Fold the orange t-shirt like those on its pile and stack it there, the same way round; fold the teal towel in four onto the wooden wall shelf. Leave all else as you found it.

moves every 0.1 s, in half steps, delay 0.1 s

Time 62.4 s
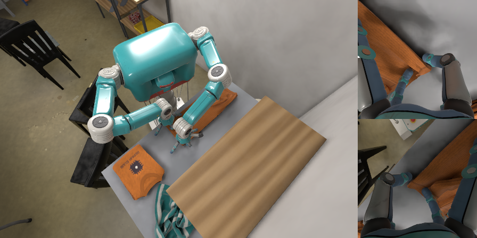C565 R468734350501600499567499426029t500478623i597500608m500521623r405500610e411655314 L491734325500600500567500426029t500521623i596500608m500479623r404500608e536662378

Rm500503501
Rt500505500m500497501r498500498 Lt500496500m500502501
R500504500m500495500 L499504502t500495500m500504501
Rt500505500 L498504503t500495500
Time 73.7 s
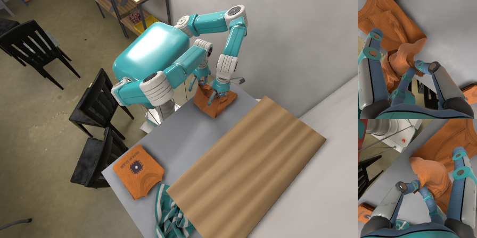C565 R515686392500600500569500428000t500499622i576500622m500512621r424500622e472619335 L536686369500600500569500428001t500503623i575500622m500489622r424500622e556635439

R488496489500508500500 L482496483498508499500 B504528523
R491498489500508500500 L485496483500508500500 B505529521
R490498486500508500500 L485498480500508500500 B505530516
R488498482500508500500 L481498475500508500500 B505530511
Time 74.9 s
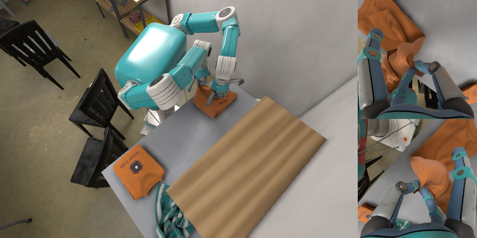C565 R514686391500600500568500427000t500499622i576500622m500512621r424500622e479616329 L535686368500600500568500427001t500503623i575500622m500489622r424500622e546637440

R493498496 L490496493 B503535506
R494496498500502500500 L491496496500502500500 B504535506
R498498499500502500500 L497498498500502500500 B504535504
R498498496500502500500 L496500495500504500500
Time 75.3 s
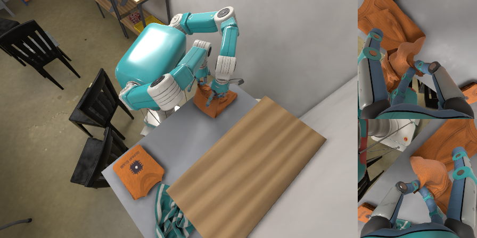C565 R514686391500600500568500427000t500499622i576500622m500512621r424500622e481616329 L536686368500600500568500427001t500503623i575500622m500489622r424500622e545637440

R492496494500502500500 L490498493
R494496498500502500500 L493496496
R500498500
hold
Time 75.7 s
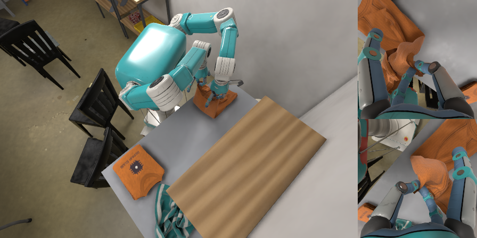C565 R514686390499600500567500426000t500499622i576500622m500512621r424500622e480616328 L535686367500600500567500426001t500503623i575500622m500489622r424500622e545637438

hold
hold
hold
R501498503 L501498503
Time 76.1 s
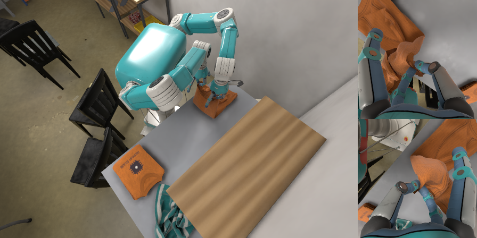C565 R513686390500600500567500426000t500499622i576500622m500512621r424500622e480616328 L534686367500600500567500426001t500503623i575500622m500489622r424500622e545637438

hold
R497496501 L497496501 B500500500
hold
hold
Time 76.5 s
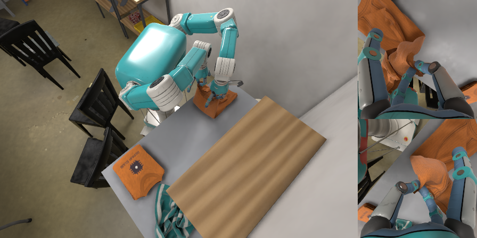C565 R513686390499600500568501426000t500499622i576500622m500512621r424500622e479616328 L534686367500600500568500426001t500503623i575500622m500489622r424500622e544637439

R498498499 L497498498
R501500496500502500500 L498500496500502500500
hold
R497496505 L498496503500500500500
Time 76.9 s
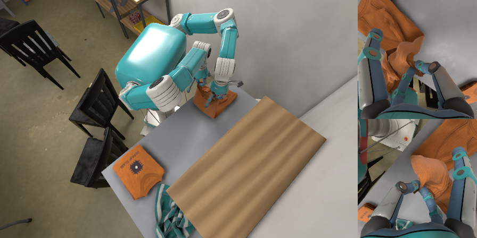C565 R513686389499600500566500425000t500499622i576500622m500512621r424500622e479616328 L534686366500600500567500425001t500503623i575500622m500489622r424500622e544638438

R501498503500498500500 L502498504500498500500
hold
hold
R496496502 L497496501
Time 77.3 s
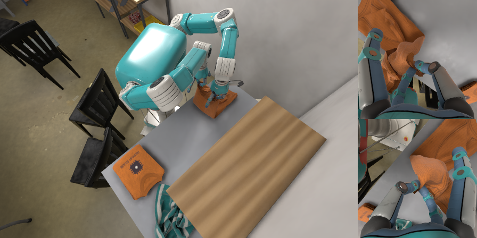C565 R514686390499600500567500426000t500499622i576500622m500512621r424500622e480616328 L534686367500600500567500426001t500503623i575500622m500489622r424500622e545637438

hold
hold
hold
hold
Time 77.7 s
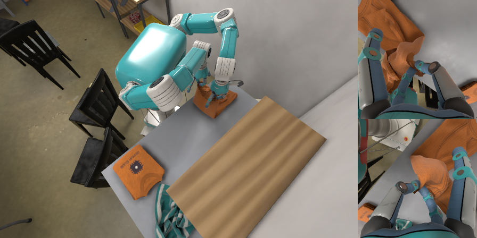C565 R513686390499600500567500426000t500499622i576500622m500512621r424500622e480616328 L534686367500600500567500426001t500503623i575500622m500489622r424500622e545637438

B500500502
B500500511
B500500529
B500500546
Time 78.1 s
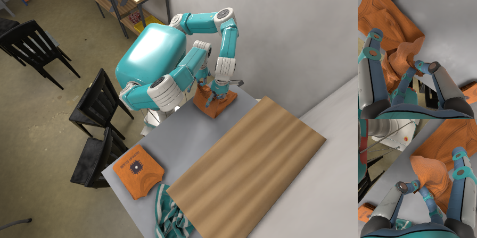C565 R514686390499600500568500427000t500499622i576500622m500512621r424500622e480616328 L535686367500600500568500427001t500503623i575500622m500489622r424500622e545637439

R499498504 L499496504 B500502552
B500504545
B500505529
R498496499 L498498499
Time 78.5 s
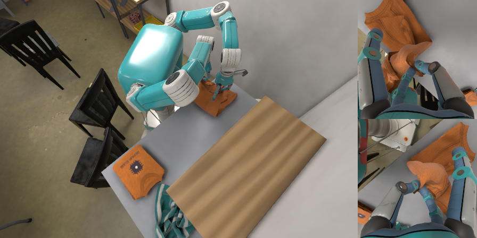C565 R518686399499600500577500437000t500499622i576500622m500512621r424500622e493616332 L542686379500600500577500437001t500503623i575500622m500489622r424500622e542637450

L495496497
R496496499 L496496499
hold
hold
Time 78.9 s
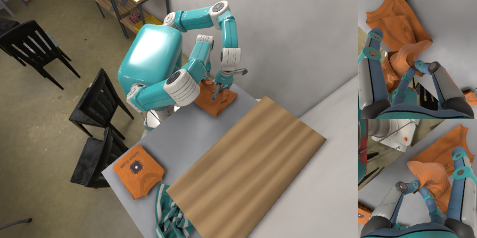C565 R517686399500600500578500437000t500499622i576500622m500512621r424500622e494616333 L542686379500600500578500437001t500503623i575500622m500489622r424500622e541637452

hold
hold
B500500500
hold
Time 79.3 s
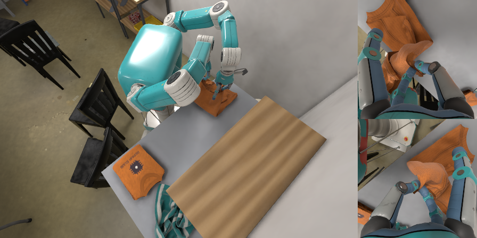C565 R517686399499600500578500437000t500499622i576500622m500512621r424500622e494616333 L542686379500600500578500437001t500503623i575500622m500489622r424500622e541637452

hold
hold
hold
hold
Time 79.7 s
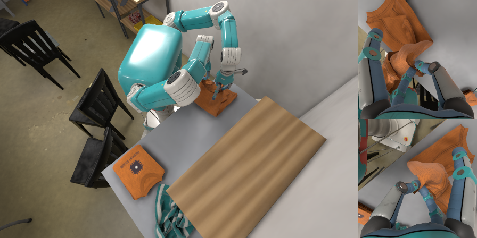C565 R517686399499600500578500437000t500499622i576500622m500512621r424500622e494616333 L542686379500600500578500437001t500503623i575500622m500489622r424500622e541637452

hold
hold
hold
R505502503500502500500 L503502502500502500500
